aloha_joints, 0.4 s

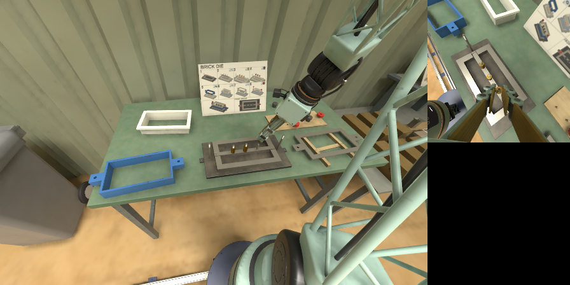R joints 27 14 140 46 27 -116, 506 -118 142, 23 25 -94, 73 -68 0, 19. Torso joints 70. Base. Head -11 48. Camera 57 195 648, 66 -13 -74, -19 -98 0
[0.472, 0.251, 2.451, 0.809, 0.475, -2.024, 0.11, 0.070, 0.000, 0.000, 0.000, -0.193, 0.837]

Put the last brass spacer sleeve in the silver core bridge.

[0.472, 0.266, 2.459, 0.847, 0.457, -2.065, 0.05, 0.070, 0.000, 0.000, 0.000, -0.194, 0.837]
